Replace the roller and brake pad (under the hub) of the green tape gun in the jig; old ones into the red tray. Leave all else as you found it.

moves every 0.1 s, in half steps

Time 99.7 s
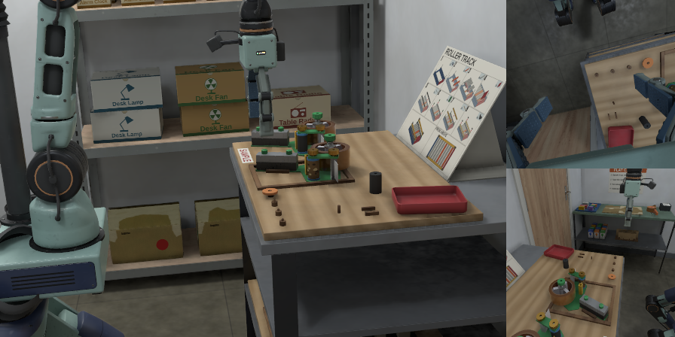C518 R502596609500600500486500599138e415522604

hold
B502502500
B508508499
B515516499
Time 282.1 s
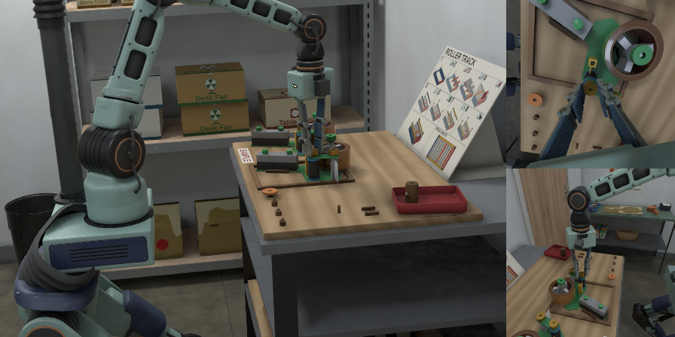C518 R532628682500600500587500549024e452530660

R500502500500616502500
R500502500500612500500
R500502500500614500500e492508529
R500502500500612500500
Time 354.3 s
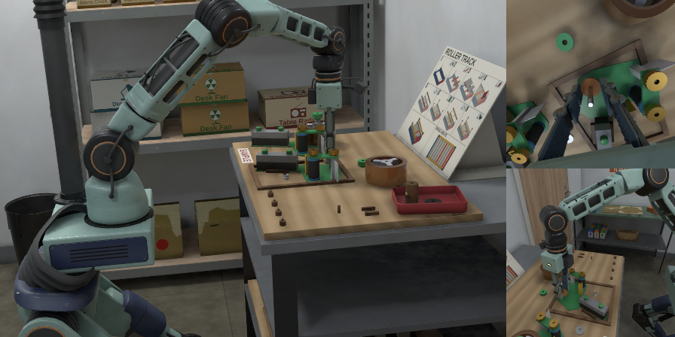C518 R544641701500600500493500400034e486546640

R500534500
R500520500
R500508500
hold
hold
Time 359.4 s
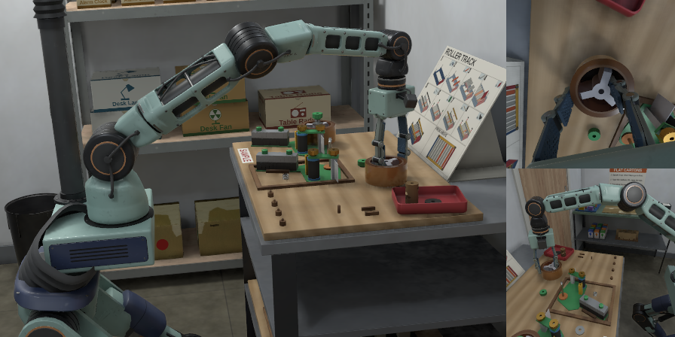C518 R578640677500600500419500441060e499563639

R500474500
R498448502
R495428507
R478414519
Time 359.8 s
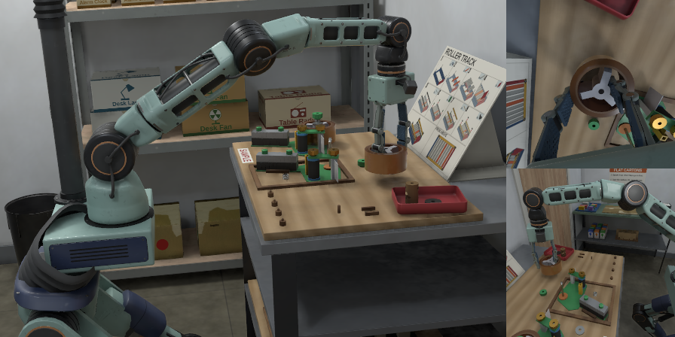C518 R578632677500600500419500441060e498561640

R464418531
R446438547
R433460559
R427476564500498500500
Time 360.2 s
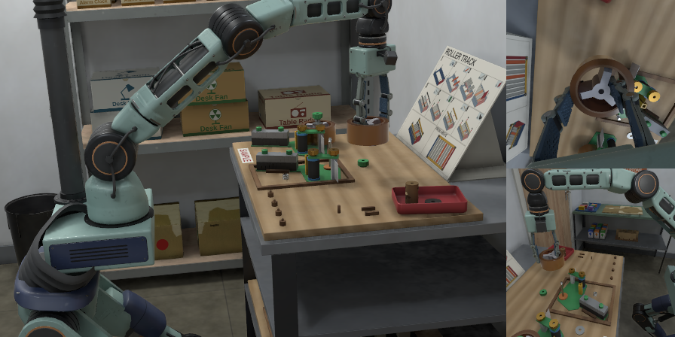C518 R567616687500600500419500441060e490552643

R426486566
R429494561
R435500557
R455508540
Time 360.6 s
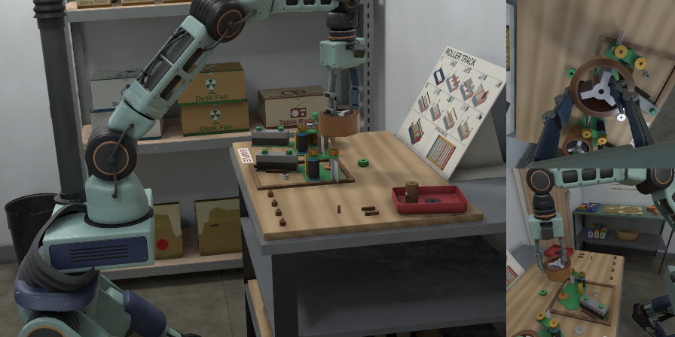C518 R552615700501600500420501440060e482544645

R475514523
R491510509
hold
hold
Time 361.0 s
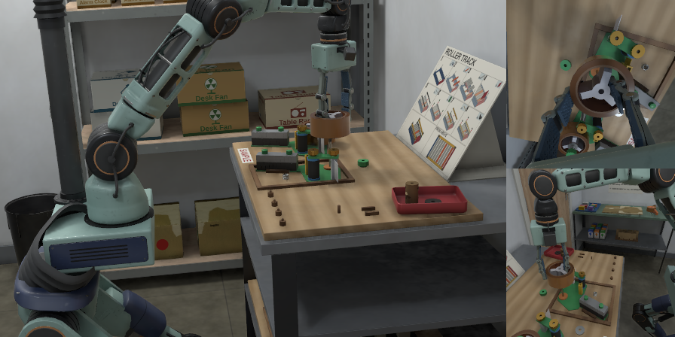C518 R548617703500600500420500440060e481543646

hold
R500500500
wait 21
R498502502
R497506504
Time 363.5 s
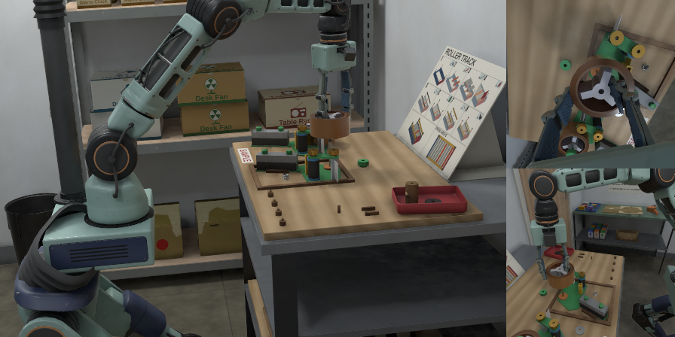C518 R548617704500600500420500440060e481543646

R497512504
R500514502
R502516500
R500516500
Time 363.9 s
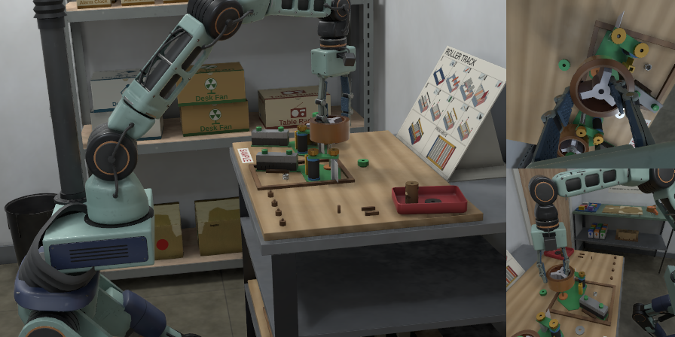C518 R548620704500600500420500440060e481543646

R500514500
R500512500
hold
hold
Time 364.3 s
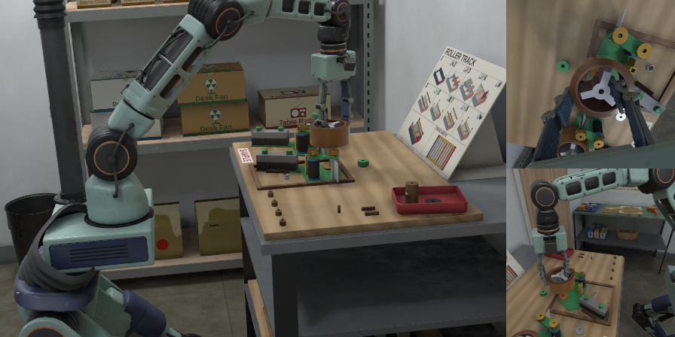C518 R548623704500600500420500440060e482544646

hold
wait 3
R498498498
hold
R500498500
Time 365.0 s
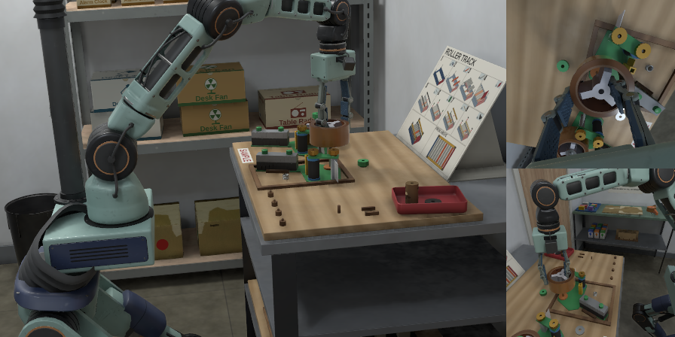C518 R548622704501600500420501440060e481543646

hold
hold
hold
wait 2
R500512500
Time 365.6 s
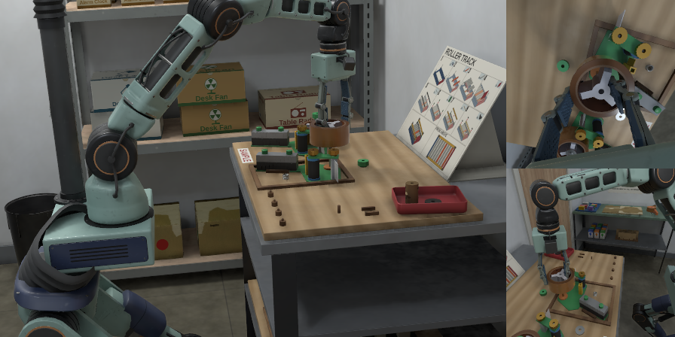C518 R548623704500600500420501440060e481544646

R500526500
R500540500
R500546500
R500546500
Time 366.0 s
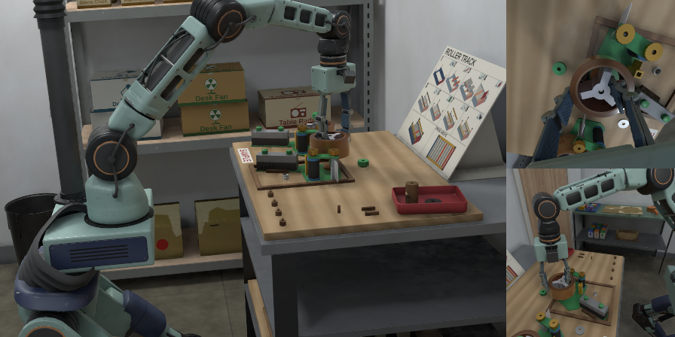C518 R548632704500600500420500440060e483545646

R500542500
R500530500
R500518500
hold
